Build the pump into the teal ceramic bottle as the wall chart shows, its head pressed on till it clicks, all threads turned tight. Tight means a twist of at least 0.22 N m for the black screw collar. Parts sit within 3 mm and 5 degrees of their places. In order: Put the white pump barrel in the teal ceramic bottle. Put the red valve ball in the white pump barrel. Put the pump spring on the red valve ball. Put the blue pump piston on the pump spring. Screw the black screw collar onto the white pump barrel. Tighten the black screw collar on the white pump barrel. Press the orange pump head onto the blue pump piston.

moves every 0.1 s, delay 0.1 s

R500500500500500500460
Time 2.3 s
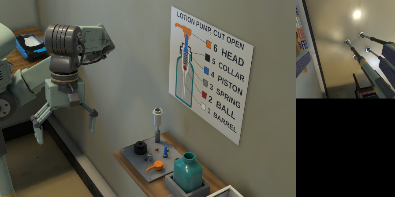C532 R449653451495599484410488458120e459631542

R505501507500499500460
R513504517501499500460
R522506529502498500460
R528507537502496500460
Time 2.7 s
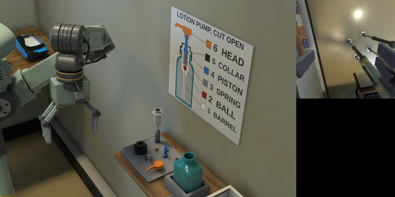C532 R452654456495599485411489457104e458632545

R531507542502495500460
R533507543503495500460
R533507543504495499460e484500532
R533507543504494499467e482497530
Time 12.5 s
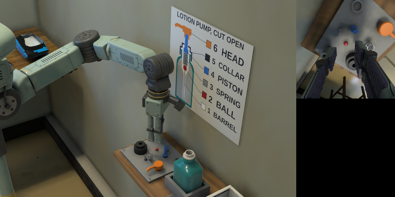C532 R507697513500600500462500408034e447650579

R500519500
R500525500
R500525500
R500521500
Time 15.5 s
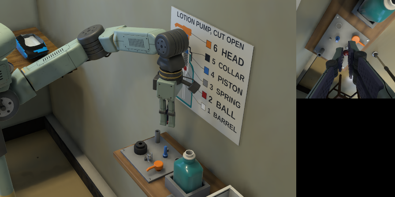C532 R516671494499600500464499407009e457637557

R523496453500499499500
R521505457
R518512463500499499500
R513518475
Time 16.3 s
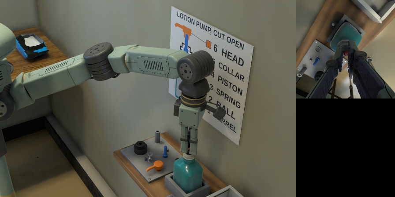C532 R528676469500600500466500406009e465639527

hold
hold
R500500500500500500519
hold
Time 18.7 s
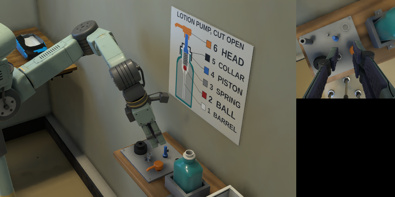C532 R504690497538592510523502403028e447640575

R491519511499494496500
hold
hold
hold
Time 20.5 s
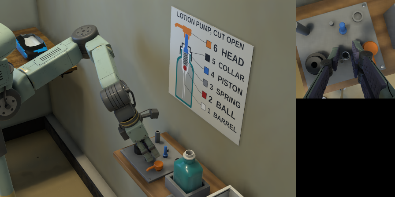C532 R501705500541591512528500404016e446645578

hold
hold
hold
hold
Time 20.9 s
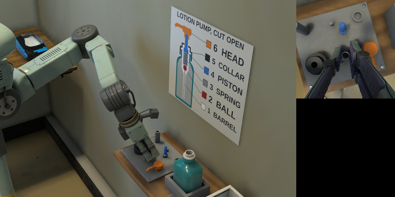C532 R501705500541591512528500404015e446645578

R500496500
R500490500
R502480498500501500500
R505471495500503500500
R510465488500506501500
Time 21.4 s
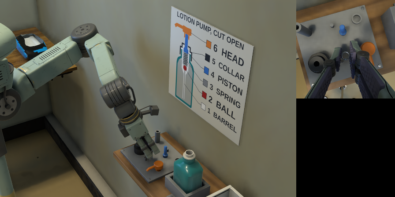C532 R502699499541591511527500404015e446642577

R516461481500508501500
R520463476500509500500
R523464473500510500500
R525468471500511500500
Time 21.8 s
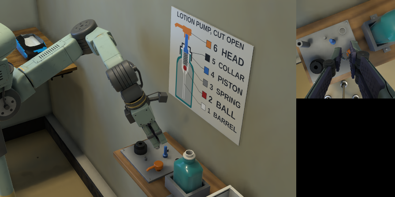C532 R509683491541591506515500401015e450636568

R526470470500511499500e516498471
R527472468500510498500e521509468
R528475467500510498500e520508465
R526482470500508499500
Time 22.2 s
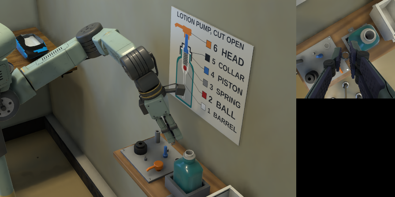C532 R519671479541591500501500400015e456637558

R520490477500505499500
R514500485
R507510493500501499500
R502513499500501499500
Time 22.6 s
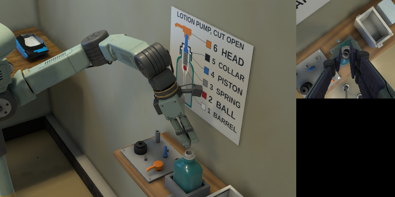C532 R528667469541591497492500400015e461637546

R500507500
hold
hold
hold
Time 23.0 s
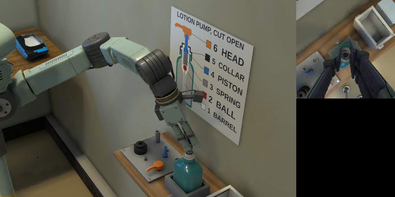C532 R529670468542591497491500400015e461639547

R500501501
R500503501
R500505501499500500500
R500507500
R500508500
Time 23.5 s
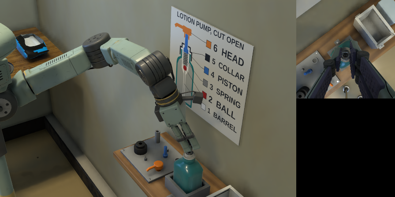C532 R529672469542591496491500400015e461639548

R500509500
hold
R500502500
hold
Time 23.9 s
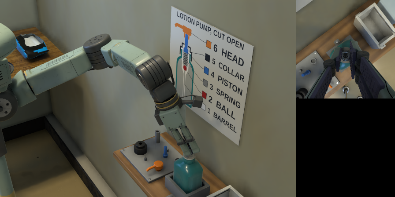C532 R529674469542591496491499400015e461641548

hold
R500500500500500500510
R500500500500500500509
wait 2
R500496500
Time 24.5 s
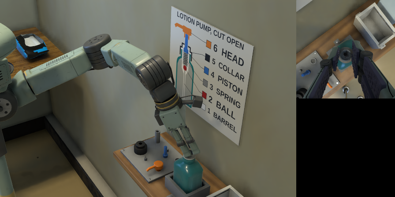C532 R529674469542591496491499400024e461641548

R500490500
R498488504500499500500
R495490513500497500500
R490499526500494500500
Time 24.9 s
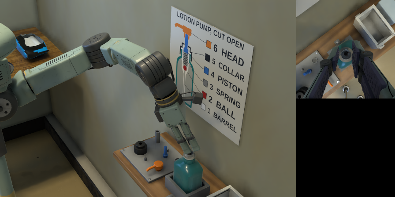C532 R528671470542591496493500400024e460639550

R484510539500491500500
R482519546501488500500e486508538
R481525547501487501500
R482529544500487500500
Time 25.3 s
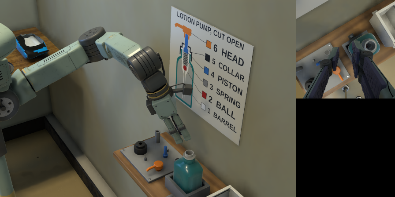C532 R522674484543590502505500400024e456640561

R483533543500486500500
R487533534500488500500
R491533524500491500500
R495523512
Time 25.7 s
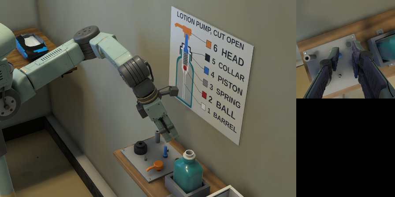C532 R515690503542590510525499403024e448647577

R497511505501498501500
hold
hold
hold
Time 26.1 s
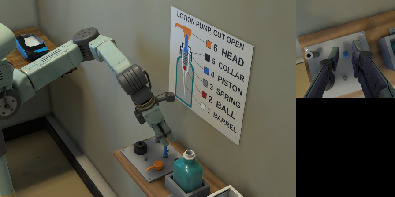C532 R514694505542590512528500404024e447647578

R501511500
R501521500
R500522500
R500516500
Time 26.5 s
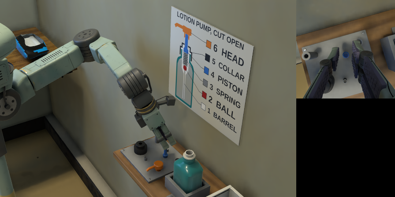C532 R514700505541590512528500404024e448650578

R500508500
R500503500
hold
hold
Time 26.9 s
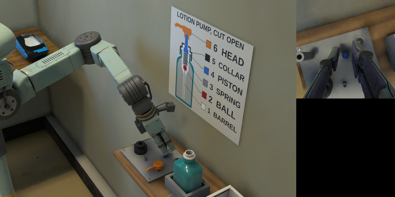C532 R514703505541590512528500404024e448651578

R500500500500500500476
hold
hold
hold
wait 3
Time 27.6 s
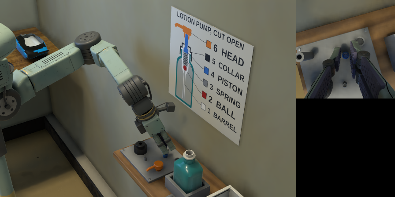C532 R514703505541590512528500404010e448651578

hold
hold
hold
hold
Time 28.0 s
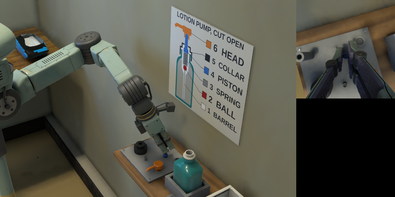C532 R514703505541590512528500404009e448651578

hold
R500499500
R500493500
R500485499
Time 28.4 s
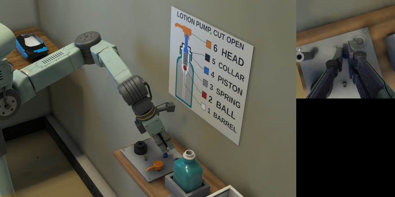C532 R514702505541590512528500404009e448651578

R501475495
R503468489
R505464481
R507462474500501500500
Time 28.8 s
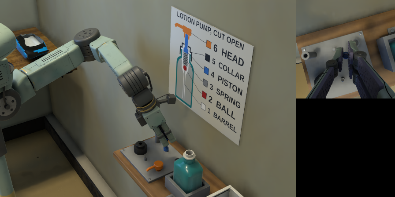C532 R515693503541590512528500404009e449646576

R508463468
R508466465
R509469461e515487462
R510471460500501499500
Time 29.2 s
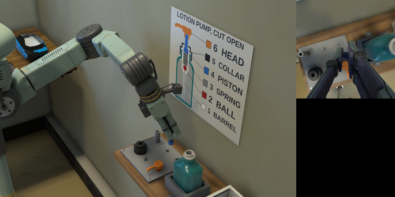C532 R518677490541590512527500404009e454638563

R510475461
R509479462
R507488470
R505498481
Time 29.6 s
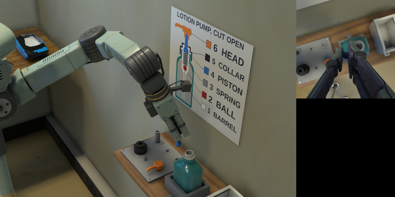C532 R522666473541590512526500404009e459633545

R503501491
R502501496
hold
hold
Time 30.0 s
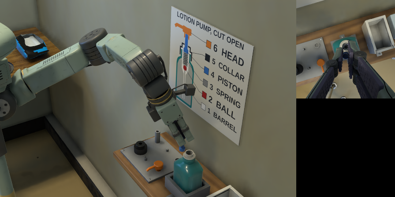C532 R523665467542590511526500403009e460633539

hold
R507501502
R514502504
R514503504
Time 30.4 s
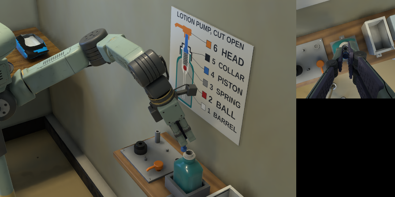C532 R525666468542590511526500403009e461633539

R509504502501500500500
R504505501
R501507500
R500510501
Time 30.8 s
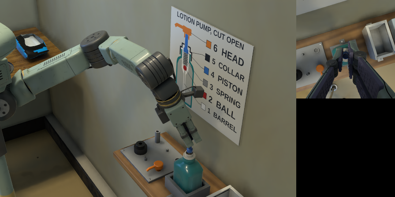C532 R529668469542590512526501403009e461634538

R500513501
R501509500
R501506500
hold
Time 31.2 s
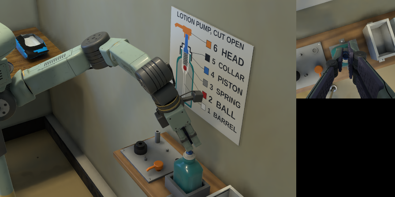C532 R529671469542590512526501403009e462636539

hold
R501507500
R501511500
R501510501
R501506501
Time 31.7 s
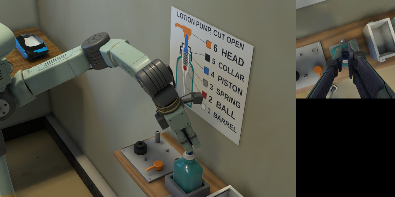C532 R529672469542590512526501403009e462636539

R501503500
R500501500
R500500500
hold
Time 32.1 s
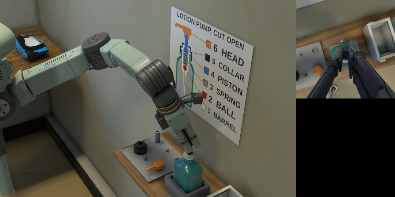C532 R529672469542590512526501403009e462636539

hold
R500500500500500500540
R500500500500500500540
R500500500500500500540
R500500500500500500540
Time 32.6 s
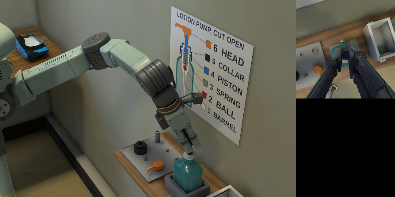C532 R529672469542590512526501403017e462636539

R500500500500500500538
hold
hold
hold
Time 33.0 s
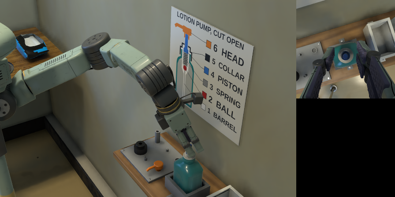C532 R529672469542590512526501403047e462636539

hold
hold
R500499500
R500493500
R499485501
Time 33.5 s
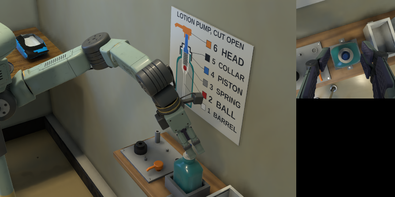C532 R529672469542590512526501403058e462636539

R495479506498497501500
R490478512496494503500
R482487524494490505500
R474499533493487506500e491504535
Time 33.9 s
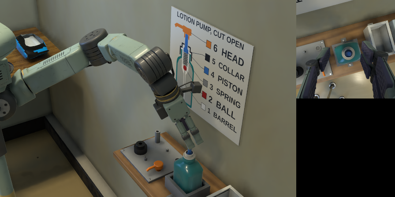C532 R527664471540591511530499405058e460633540

R472510536493486506500
R473516534493485507500
R474518531493484508500
R476520529493484509500
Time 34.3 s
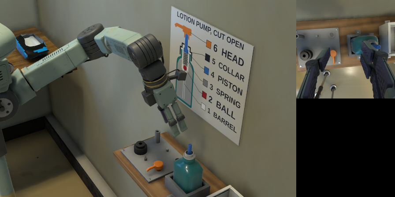C532 R514667487528596508552492415058e455636560

R477522529494484509500
R477523528495484508500
R477525528495484508500
R478528528496483509500e483508528
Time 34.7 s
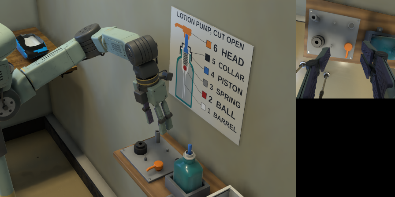C532 R505675498517598505569491428058e451641570

R479532526497484509500e481505526
R479536525497484508500
R485534519497488507500
R491530512498491505500
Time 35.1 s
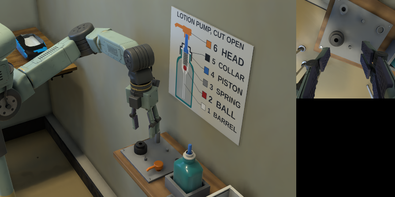C532 R496689509505600501585497447058e443645582

R496517505
R498506502500499501500
hold
R500500500
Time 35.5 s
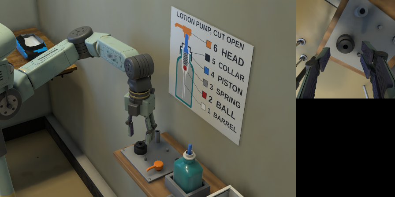C532 R493697512500600500589500455058e441649585

R501501500
R500507500
R500515500
R500519500
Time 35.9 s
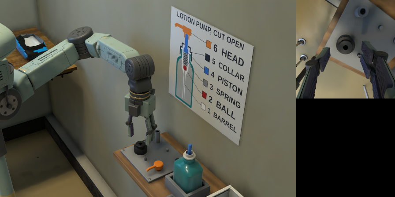C532 R493699513500600500589500454058e441650585

R500520500
R500516500
R500512500
R500507500
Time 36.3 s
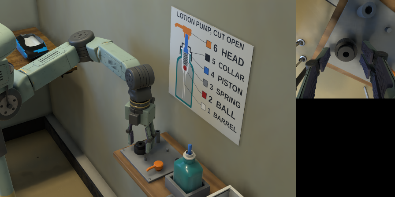C532 R493707513500600500589500454058e441654586

hold
hold
R500499500500500500475
hold
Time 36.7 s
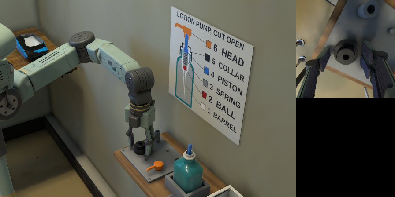C532 R493708513500600500589500454058e441654586

hold
hold
hold
hold
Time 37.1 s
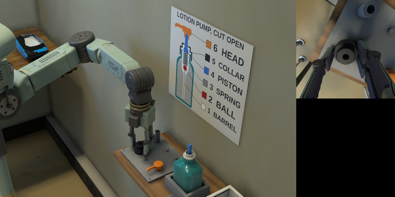C532 R493708513500600500589500454043e441654586

hold
hold
R500499500
R500494500
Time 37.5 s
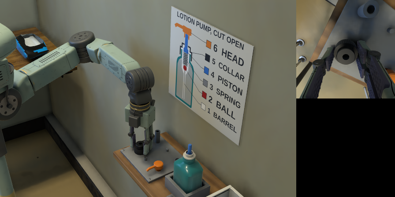C532 R493708513500600500589500454042e441654586

R501486499500499500500
R506475493500496500500
R512466485500493500500
R518460476501489500500e518479473
